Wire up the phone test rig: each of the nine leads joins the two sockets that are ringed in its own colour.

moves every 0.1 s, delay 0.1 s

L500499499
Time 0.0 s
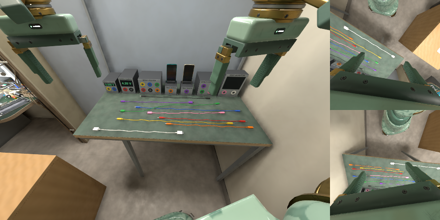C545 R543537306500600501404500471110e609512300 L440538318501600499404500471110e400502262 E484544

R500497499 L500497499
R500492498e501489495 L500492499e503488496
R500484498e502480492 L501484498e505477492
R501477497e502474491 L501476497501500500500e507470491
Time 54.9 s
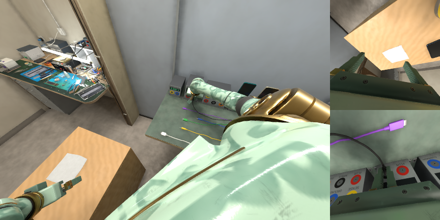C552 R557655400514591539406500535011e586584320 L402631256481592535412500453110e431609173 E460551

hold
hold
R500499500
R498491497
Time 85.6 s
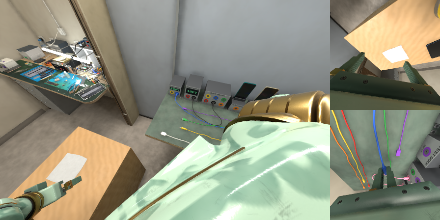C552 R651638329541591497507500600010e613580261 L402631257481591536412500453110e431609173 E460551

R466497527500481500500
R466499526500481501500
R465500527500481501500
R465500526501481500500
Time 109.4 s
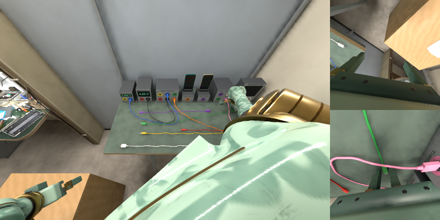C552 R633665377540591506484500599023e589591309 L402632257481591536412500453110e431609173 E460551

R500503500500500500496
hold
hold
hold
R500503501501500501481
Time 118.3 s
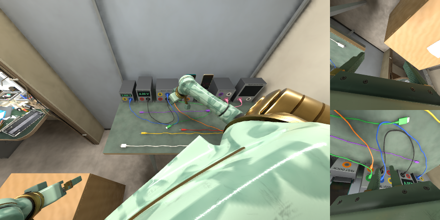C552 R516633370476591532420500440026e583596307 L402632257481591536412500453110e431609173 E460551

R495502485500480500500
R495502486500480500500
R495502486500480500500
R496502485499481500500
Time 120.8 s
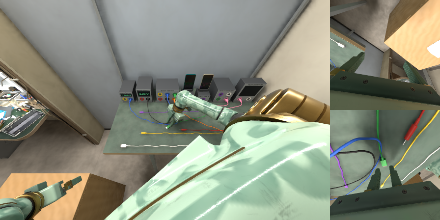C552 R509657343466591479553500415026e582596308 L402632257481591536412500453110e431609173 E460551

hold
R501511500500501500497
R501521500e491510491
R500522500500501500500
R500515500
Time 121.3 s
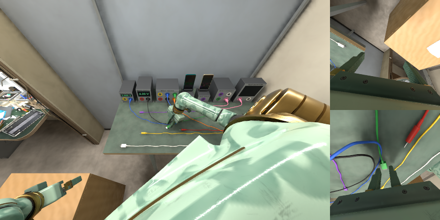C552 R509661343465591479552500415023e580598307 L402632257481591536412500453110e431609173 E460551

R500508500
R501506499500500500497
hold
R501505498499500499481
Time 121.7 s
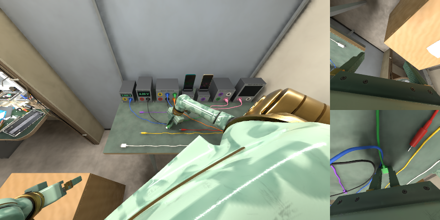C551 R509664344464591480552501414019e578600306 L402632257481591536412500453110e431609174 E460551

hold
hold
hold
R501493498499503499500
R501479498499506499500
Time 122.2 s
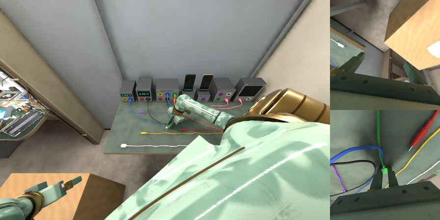C552 R509664344464591480551501414016e578600306 L402632257481591536412500453110e431609174 E460551

R500463500499510500500
R502454500499512500500
R507454503499515500500e522482504
R514460506500518500500e524482501
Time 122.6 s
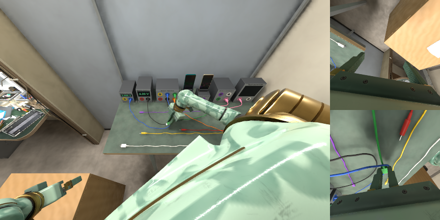C552 R509651344463591484540500408016e585595307 L402632257481591536412500453110e431609173 E460551

R521470510500519500500e525483496
R527481512499519500500e524485492
R531490515499519500500e522488487
R534496516500519500500e520491484
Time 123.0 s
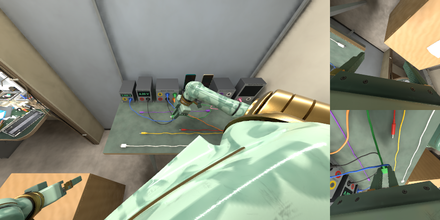C552 R517638348460591494514500401016e595588306 L402632257481591536412500453110e431609173 E460551

R536499516500519500500e518494482
R537500516500519500500e515496481
R537500515500519500500
R540500514500519499500
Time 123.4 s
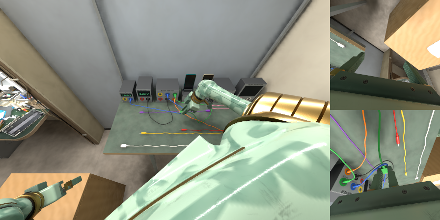C552 R532637355459591506486500401016e603585298 L402632256481592536412500453110e431609173 E460551

R544501512499520497500
R550501511498521496500
R549497512499521497500e508496487
R540500516500519499500e503502488
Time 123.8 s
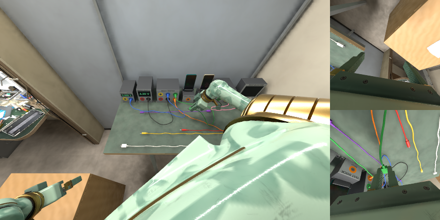C552 R548637362462591517459500409016e607584292 L402632257481592536412500453110e431609173 E460551

R535501518500519499500
R536500517500520500500
R539500516500520500500
R540501516500519500500
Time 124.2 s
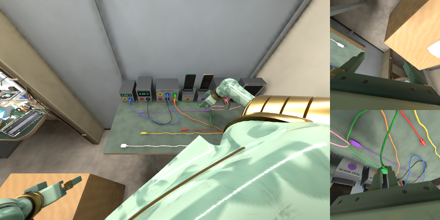C552 R564636368469591526435500424016e609584288 L402632257481592536412500453110e431609173 E460551

R538500516500519500500
R537499516500519500500e499502499
R539499516500520499500
R539500516500520499500
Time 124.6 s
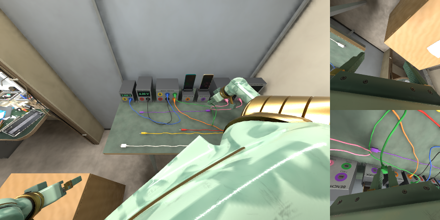C552 R580637375477591534416499445016e609584287 L402632257481592536412500453110e431609173 E460551

R539500516500519499500
R537503516500519500500
R535509516501519500500
R530518516501519500500
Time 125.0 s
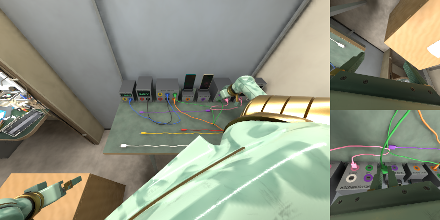C552 R597637382488592538404499471016e608583289 L402631257481591536412500453110e431609173 E460551

R520528513500516499500
R510533511500513499500
R504533511501509499500
R501529511501507500500
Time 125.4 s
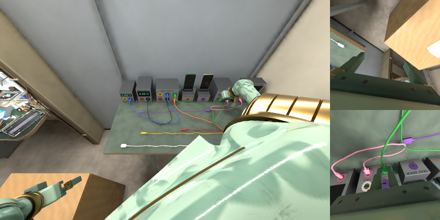C552 R606648387497592540400500494016e604586294 L402631257481591536412500453110e431609173 E460551

R500517508
R499506506
R499500503500500499500
hold
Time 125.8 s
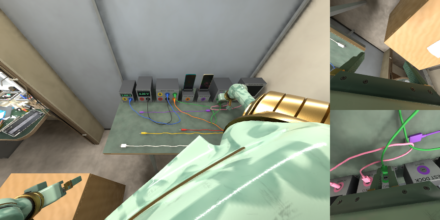C552 R606656391499591541400499500016e599589299 L402631257481591536412500453110e431609173 E460551

R500499500
hold
hold
hold
R502499502504500500500
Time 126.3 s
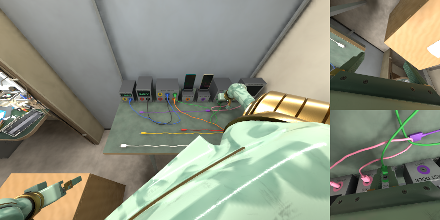C552 R606656391500591541400500500016e599589299 L402632257481591536412500453110e431609173 E460551

R503498504507501500500
R504497504508501500500
R503497505506501500500
R502498506
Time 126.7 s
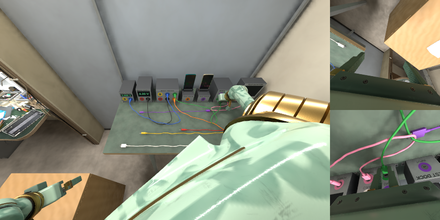C552 R607655393501587548400500501016e599590297 L402632257481591536412500453110e431609173 E460551

R500499506
R500499506
R500499505501500499500
hold
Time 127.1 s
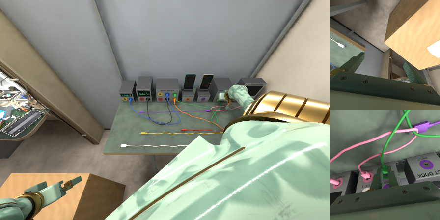C552 R607655395501587549400500502016e598590299 L402632257481591536412500453110e431609173 E460551

R500499503501500500500
hold
hold
R501500507
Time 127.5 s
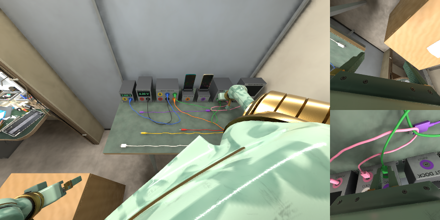C552 R607655395501587549400500501016e598590299 L402632257481591536412500453110e431609174 E460551

R501500511
R501500511
R501500509
hold
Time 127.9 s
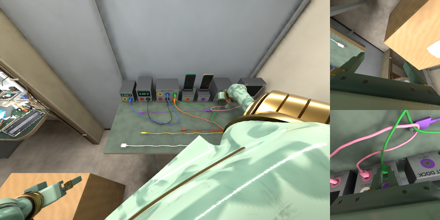C551 R608655397501587549400500501016e598589302 L402632257481591536412500453110e431609174 E460551

hold
R501500509
R501500510
hold
hold
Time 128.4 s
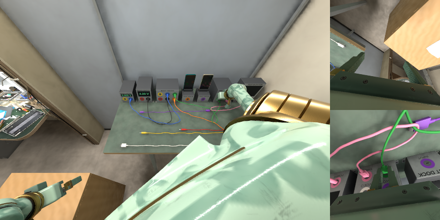C551 R608655397501588548400500501016e597589303 L402632257481591536412500453110e431609174 E460551

hold
R501500504
R501499499
R500499498
hold
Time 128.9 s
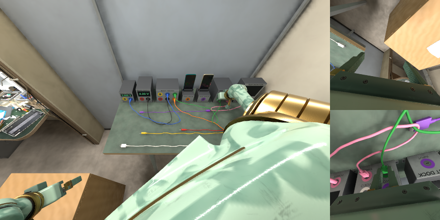C552 R607655396501587550400500501016e598589300 L402631256481592535412500453110e431609173 E460551

R500499499
hold
R500499499500500500514
hold
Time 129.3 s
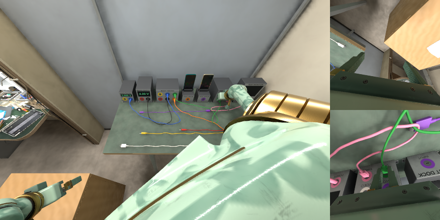C552 R608655396501587550400500501021e598589300 L402631257481592536412500453110e431609173 E460551

hold
R500500499
R500499499 L501500502500501500494
R500492495 L506500509500505500500
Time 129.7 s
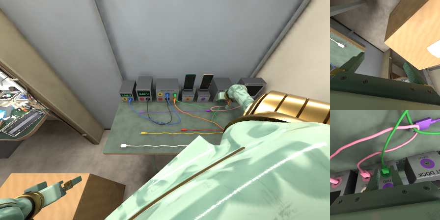C552 R608655396501587550400501502030e598589299 L402632257481591536412500453110e431609173 E460551

R499483489 L512501518500510500489
R499474483e513497478 L518501528500515500500
R497468477e515496473 L523501535500518500491
R489467472499499500500e515496470 L524501538501519500500
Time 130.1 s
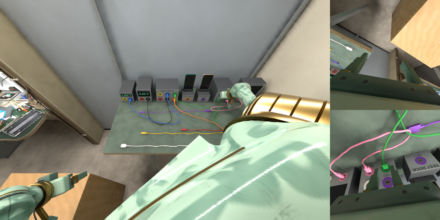C552 R607647391502586550400501502030e602589294 L408632265487592538405500468086e429610179 E460551

R479470469499498501500e512497470 L525502538501520500490
R465479471498497501500e506500476 L524502537500520500500
R454489475498496500500 L524501538500520500490
R447496477497495500500 L525501538501520500500
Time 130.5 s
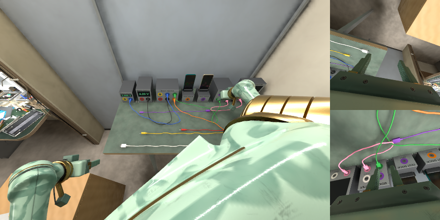C552 R597636379500587549400501499030e606588282 L418634281498592540400500496066e427610192 E460551

R446497478497495501500 L525501537501520500491
R447497478498496501500 L525502536501520500500
R446497478498496500500 L524502536500520500490e503493536
R446497479497495500500 L524501536500520500500e504492537
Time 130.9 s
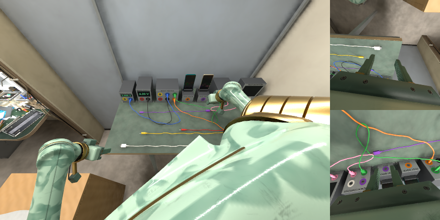C552 R575634370498588547400501493030e605590279 L428635297510592539403500525047e426608206 E460551

R447497479497495500500e488511507 L524501536500520500491e504490537
R446497479497496501500 L525502536501520500500
R446497478498496501500 L525501536501519499490
R448496479498495500500 L524501535500519499500
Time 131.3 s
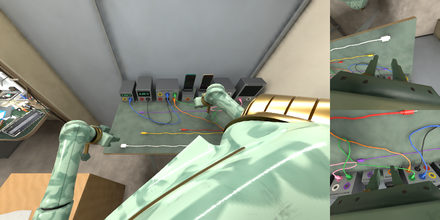C552 R553633361495590543401500487030e600594281 L438636312521592534414500551028e427604222 E460551

R449497479498495500500 L523501535500519500494
R456497483498496500500 L520501530501517500500
R466498486498497500500 L515501522501513500500
R480498491 L509500512501507500500
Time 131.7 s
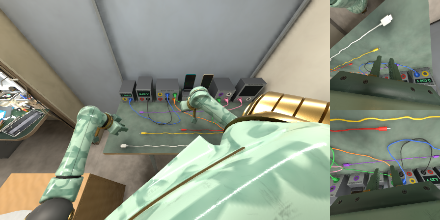C552 R533632354493591541402500482030e592600287 L447637326529591528430501572022e431596238 E460551

hold
hold
L500500499
hold
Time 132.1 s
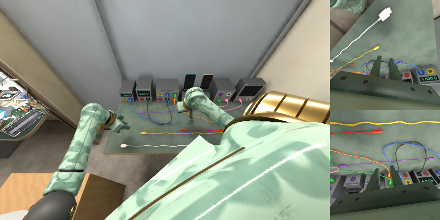C552 R530632352492591540402500481030e589601288 L448637328530591527433500574022e432593242 E460551

B500499496
B501498488
B501497479
B502495471
B502493462
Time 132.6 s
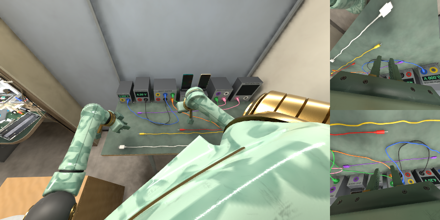C552 R530632352492591540402500481030e589601288 L448637328530591527433500574022e432593241 E460551

B502492455
B502491448
B503490440
B504489434
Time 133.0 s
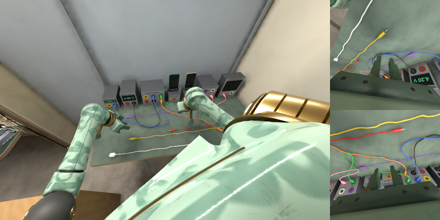C552 R530632352492591540402500481030e589601288 L448637328530591527433500574022e432593241 E460551

B504487429
B504486425
B504486420
B504486417
